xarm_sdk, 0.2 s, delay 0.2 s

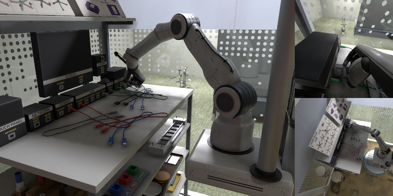R 745 -429 11, 48 -1 -88, -17 -98 -8, 0, tips 21 52 154, 26 78 156, 9 62 91, -14 58 81, -31 59 74. Base. Camera 2 884 415, 39 -87 -30, -91 -41 -1
arm.set_servo_cartesian([744.6, -429.3, 11.1, -174.9, -28.1, -12.0])
arm.set_gripper_position(0)
arm.move_thumb(21.4, 52.2, 154.3)
arm.move_index(26.1, 78.3, 156.0)
arm.move_middle(9.5, 62.0, 91.0)
arm.move_ring(-14.0, 58.3, 81.1)
arm.move_little(-30.6, 58.7, 73.6)
base.move(0.0, 0.0, 0.0)

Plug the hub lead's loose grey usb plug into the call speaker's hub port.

arm.set_servo_cartesian([758.1, -426.2, 12.0, -175.5, -28.0, -11.5])
arm.set_gripper_position(4)
arm.move_thumb(26.2, 67.6, 146.6)
arm.move_index(29.1, 63.1, 147.8)
arm.move_middle(9.5, 64.3, 88.4)
arm.move_ring(-15.0, 61.7, 79.0)
arm.move_little(-30.2, 58.9, 72.7)
base.move(0.1, 0.0, 0.0)
